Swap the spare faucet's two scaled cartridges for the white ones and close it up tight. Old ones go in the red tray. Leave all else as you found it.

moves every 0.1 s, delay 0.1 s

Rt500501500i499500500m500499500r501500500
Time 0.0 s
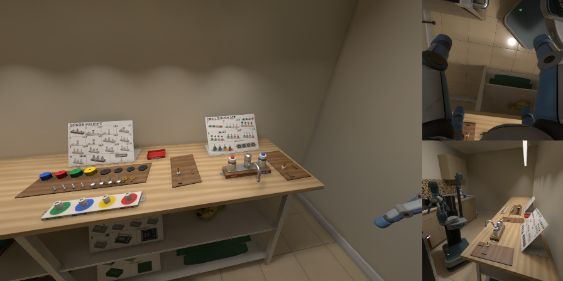C526 R628585300500600500409500542160t500407658i593500658m500593658r407500658e595556247 E525526

R500500500500501500500t500512500i488500500m500488500r512500500
R500500500500502500500
R500500500500502500500t500511499i489500499m500489499r511500499
Rt500511499i490500499m500490499r510500499
Rt500512500i489500500m500489500r511500500
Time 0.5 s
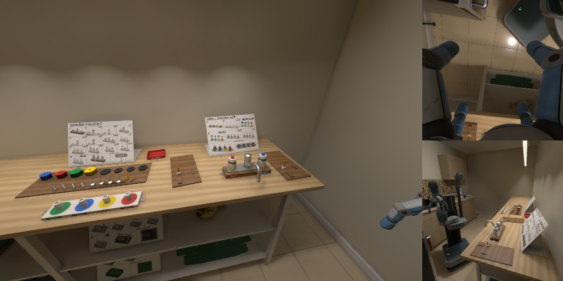C526 R628585300500600500410500544141t500420657i580500658m500580658r420500658e595556247 E525526

Rt500512500i488500500m500488500r512500500
Rt500513500i488500500m500488500r512500500
Rt500512500i488500500m500488500r512500500
Rt500512500i488500500m500488500r512500500
Rt500512500i488500500m500488500r512500500
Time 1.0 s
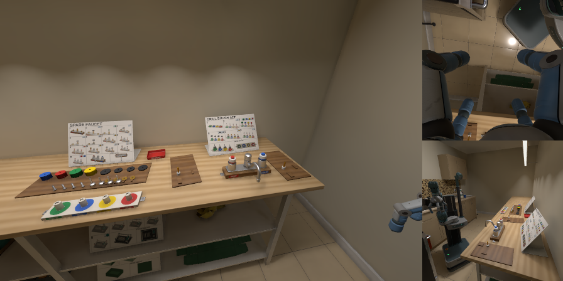C526 R628585300500600500410500544103t500440657i563500658m500563658r437500658e595556247 E525526

Rt500512500i488500500m500488500r512500500
R500499500t500512500i488500500m500488500r512500500
R500494500t500512500i488500500m500488500r512500500e500494500
R500487500t500505500i488500500m500488500r512500500e500486500
R500480500t500504500i495500500m500495500r505500500e500480500
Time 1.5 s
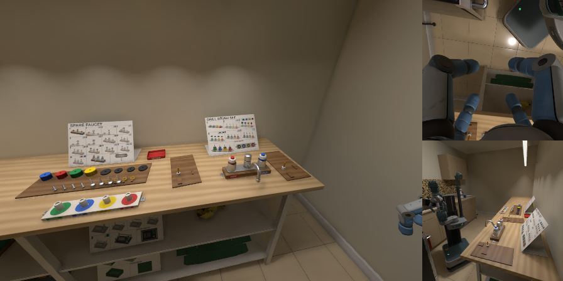C526 R628585300500600500410500544067t500459657i546500658m500546658r454500658e595557247 E525526

R500474500i495500500m500495500r505500500e501479502
R500473500t500505499i495500499m500495499r505500499e501479503
R500476500t500509498i488500497m500488497r512500497e500479502
R500480500t500501500i498500500m500498500r502500500e500479500
R500479500t500497501i502500501m500502501r498500501e500479500
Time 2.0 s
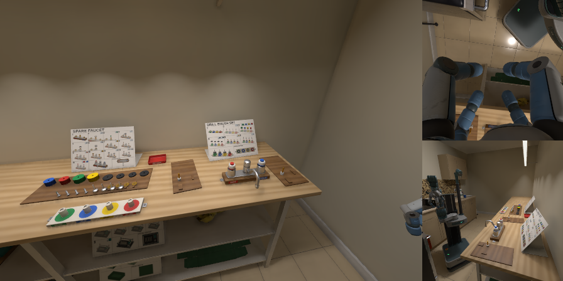C526 R628584300500600500410500544049t500466656i534500656m500534656r466500656e595558248 E525526

R500480500e500479500
R500480500e500479500
R500480500e500479500
R500480500e500479499
R500484500e499479497
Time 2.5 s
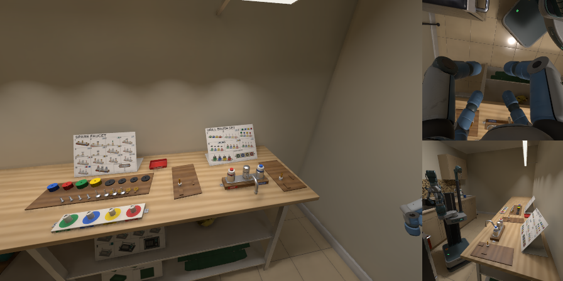C526 R628584300500600500410500544057t500462657i538500658m500538658r462500658e595558248 E525526

R500492500e499485496
hold
hold
hold
hold
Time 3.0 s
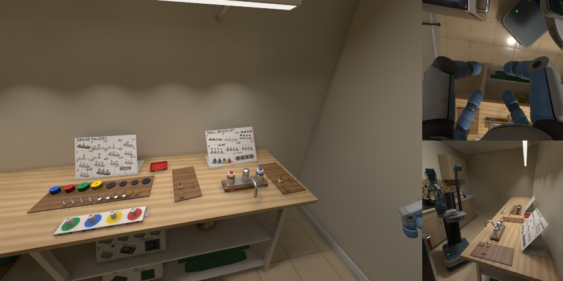C526 R628586300500600500410500544057t500462657i538500658m500538658r462500658e595556247 E525526

R500499500
B503500506
B510500519
B518501536
R499501503 B526501551
B531502560
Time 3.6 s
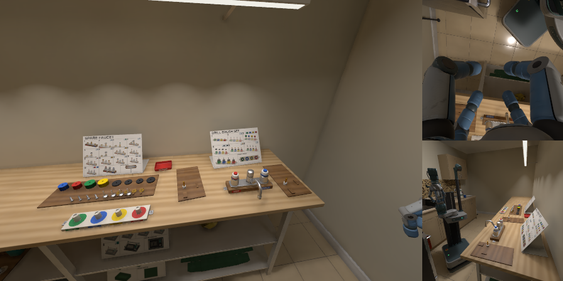C526 R628585300500600500410500544057t500462657i538500658m500538658r462500658e595556247 E525526

B534502566
B535502567
B534502563
B530502556
B524501544
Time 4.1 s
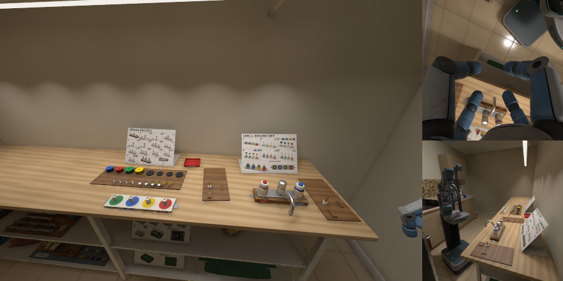C526 R628586300500600500410500544057t500462657i538500658m500538658r462500658e594556247 E525526

B516501528
B507500512
R501499498 B507500505
B517500507
B530501515
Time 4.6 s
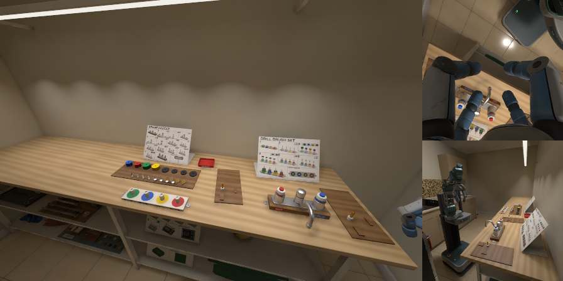C526 R628585300500600500410500544057t500462657i538500658m500538658r462500658e595556248 E525526

B541501521
B551501524
B558501527
R500501502 B561502531
B562502532
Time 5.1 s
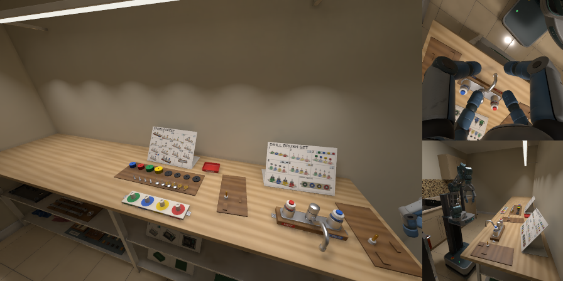C526 R628585300500600500410500544057t500462657i538500658m500538658r462500658e595556247 E525526

B560502529
B555501525
B547501522
B537501518
R500499498 B525501513
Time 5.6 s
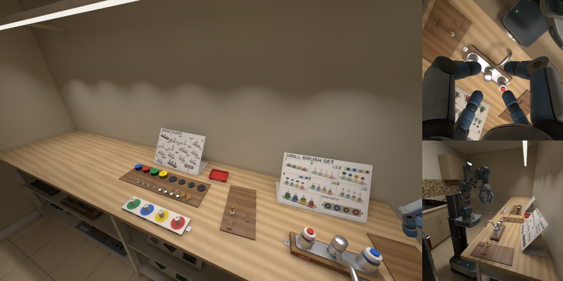C526 R628586300500600500410500544057t500462657i538500658m500538658r462500658e595556249 E525526

B512500504
hold
hold
hold
hold
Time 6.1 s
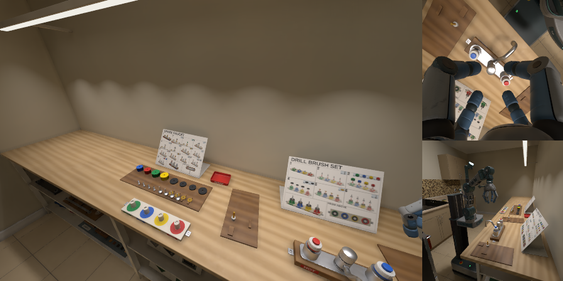C526 R629585300500600500410500544057t500462657i538500658m500538658r462500658e595556247 E525526

hold
hold
hold
hold
hold
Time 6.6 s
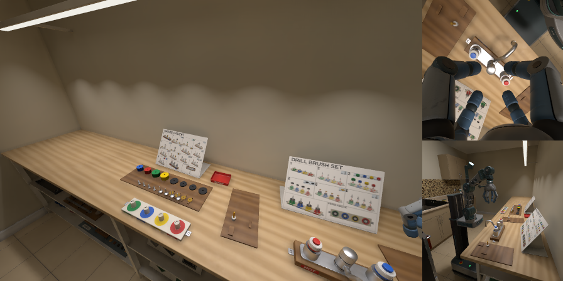C526 R628585300500600500410500544057t500462657i538500658m500538658r462500658e595556247 E525526

E495503
E474513
E443529
E410545
E389557
E383559
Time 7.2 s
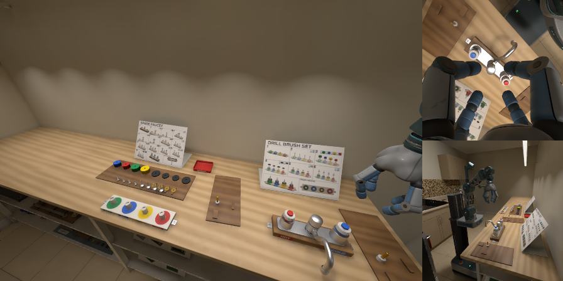C534 R606582331500600500402500519057t500462657i538500658m500538658r462500658e586553272 E510534

E396553
E426538
hold
hold
hold
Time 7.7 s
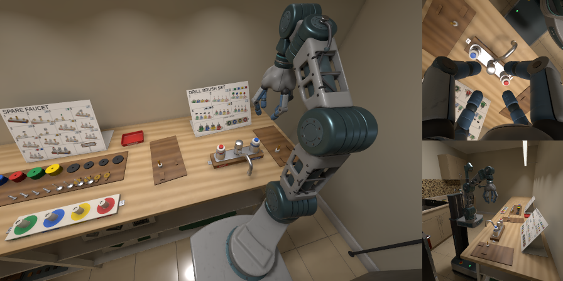C546 R552578368500600500403500476057t500462657i538500658m500538658r462500658e560549306 E485546

hold
hold
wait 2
R503501512500516500500
R506504524500533500500
R507515529500544500500
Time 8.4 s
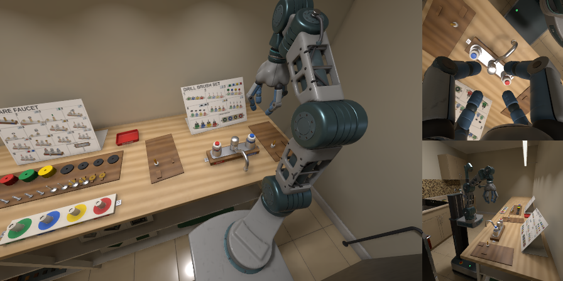C547 R550578371500600500402500482057t500462657i538500658m500538658r462500658e558549310 E484547

R507526527500548500500
R506534521500549500500
R505538518500549500500
R503540514501550499500
R503541510501550499500
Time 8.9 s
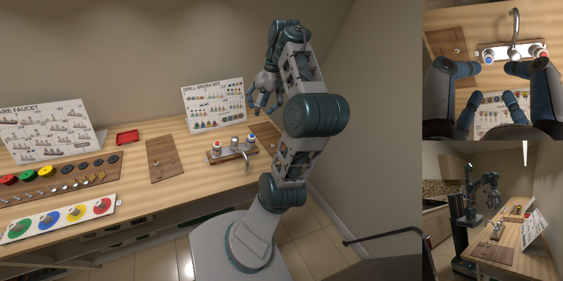C547 R553592384499600499422500563057t500462657i538500658m500538658r462500658e556549316 E484547

R502541507501550500500e502500497
R502542505501550500500
R502542503501550500500
R500540502500547500500
R500530501500536500500
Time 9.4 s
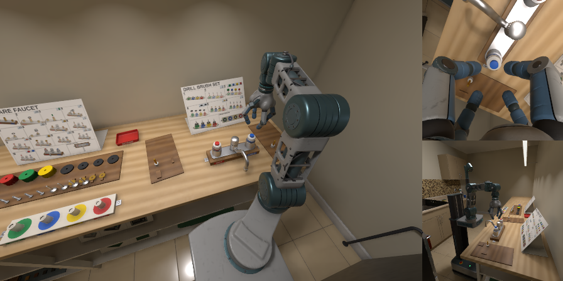C547 R554614388500600500503500600057t500462658i538500658m500538658r462500658e556549316 E484547

R500519501501524500500
R500512500501516500500
R500509500500511500500
R500505500500506500500
hold
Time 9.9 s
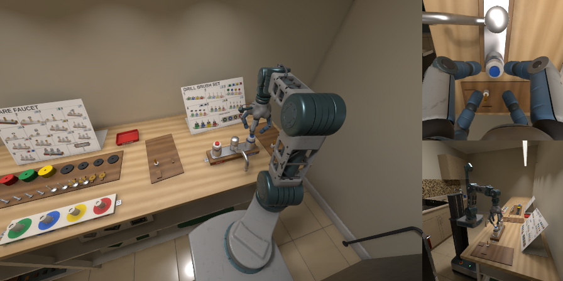C547 R555625388500600500546500589057t500462658i538500658m500538658r462500658e555549317 E484547

hold
hold
R501511502
R502523504
R501530503
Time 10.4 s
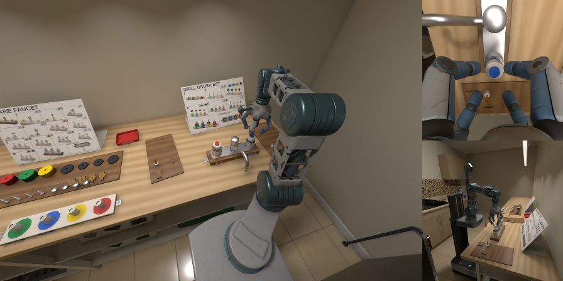C547 R555626389500600500547500588057t500462658i538500658m500538658r462500658e555549318 E484547

R500531502
R500527500
R500521500
R500512500
hold
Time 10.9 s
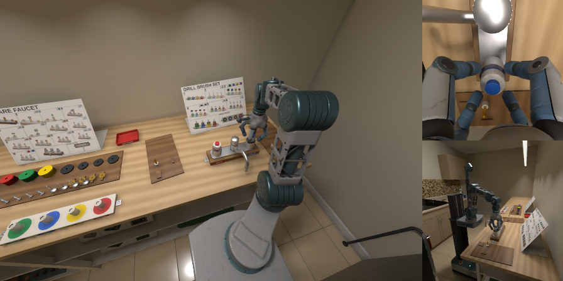C547 R555642390500600500547500588057t500462658i538500658m500538658r462500658e555551323 E484547

hold
hold
Rt500505500i494500500m500494500r506500500
hold
Rt500505500i494500500m500494500r506500500
Rt500505500i494500500m500494500r506500500
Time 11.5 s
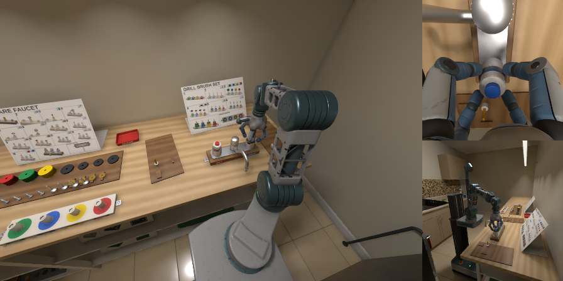C547 R555642390500600500547500588050t500466658i534500658m500534658r466500658e555551322 E484547

Rt500505500i494500500m500494500r506500500
Rt500505500i494500500m500494500r506500500
Rt500505500i494500500m500494500r506500500
Rt500501500i497500499m500497499r503500499
Rt500510495i484500492m500483492r517500492
Rt500519490i470500483m500470483r530500483
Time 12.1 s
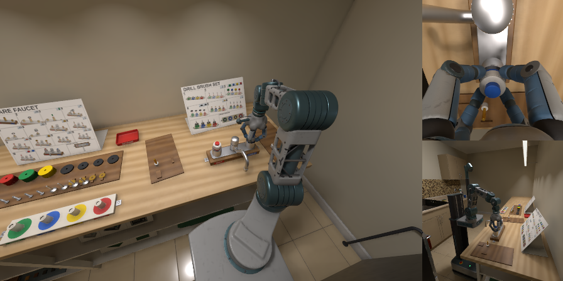C547 R555642390500600500547500588037t500472658i528500659m500528659r472500659e555551322 E484547

Rt500525486i462500476m500462476r538500476
hold
R500492500t500523488
R500479500
R504472506
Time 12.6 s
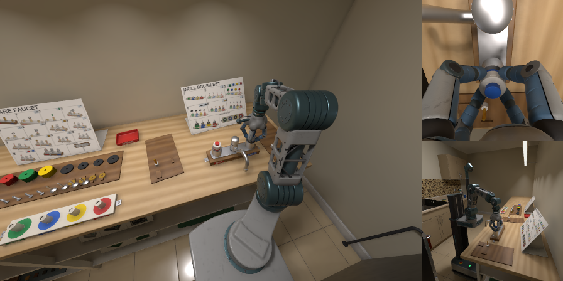C547 R555641390500600500547500588034t500474656i526500657m500526657r474500657e555551322 E484547

R511475517500500501500
R518484531
R523494540500500500500
R525502545
R526507546
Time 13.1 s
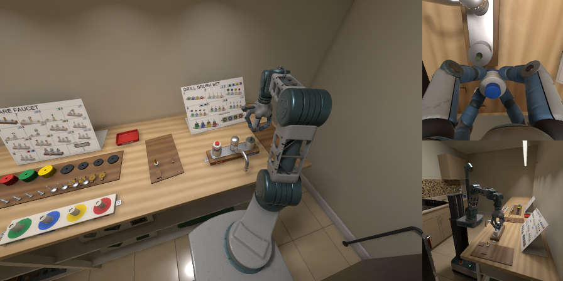C547 R562631401499600500547500588034t500474656i526500657m500526657r474500657e556553330 E484547

R526514545
R525520543
R522527539
R520535535
R515541527
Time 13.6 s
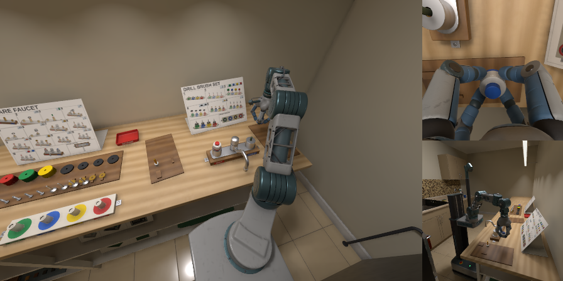C547 R574638423499600499547501588034t500474656i526500657m500526657r474500657e561568353 E484547

R510544518
R505539509
R502529503
R500521501
R499517500e503505500
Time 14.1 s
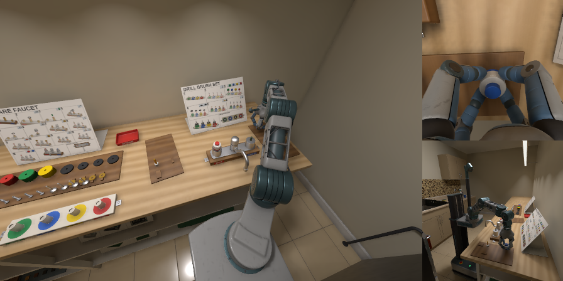C547 R579658432499600500547501588034t500474656i526500657m500526657r474500657e563581363 E484547

R499513500
hold
R500501500
hold
hold
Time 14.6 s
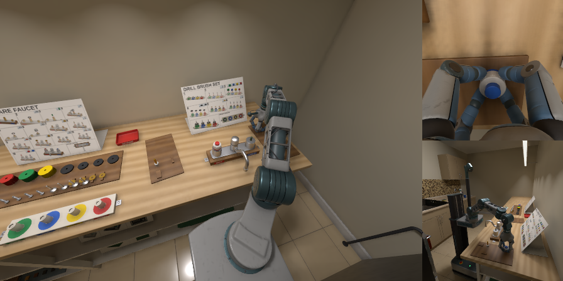C547 R579663432500600500547500588033t500474656i526500657m500526657r474500657e564582363 E484547

R500501500500501500500t500512495i480500490m500480490r520500490
R500501500500502500500t500499500i499500500m500499500r499500500
R500501500500503500500t500498500i502500500m500502500r498500500
R500500500500504500500t500496500i504500500m500504500r496500500
R500497500t500490500i511500500m500511500r489500500
R500491500t500484500i516500499m500517499r484500499
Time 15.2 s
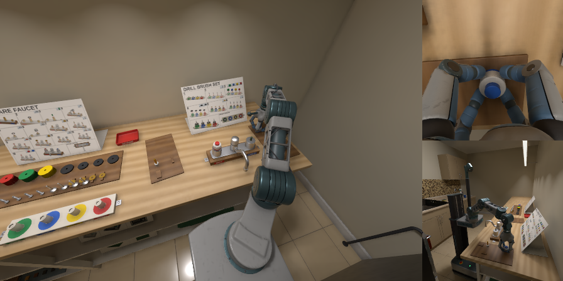C547 R579663432500600501551500586039t500471657i529500658m500529658r471500658e564582363 E484547

R501479500500497500500t500489501i512500500m500512500r488500500
R500468499i506500500m500506500r494500500
R497459495500511500500
R493456489499527500500
R488458479499535501500
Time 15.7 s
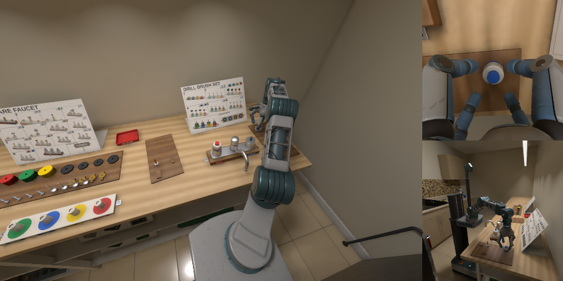C547 R579651431500600501555499584067t500457658i543500657m500543658r457500657e563577360 E484547

R484465471500537501500
R479472464500537500500
R476479460499537500500
R475485458499537501500e488472460
R476490457499537501500e489476459
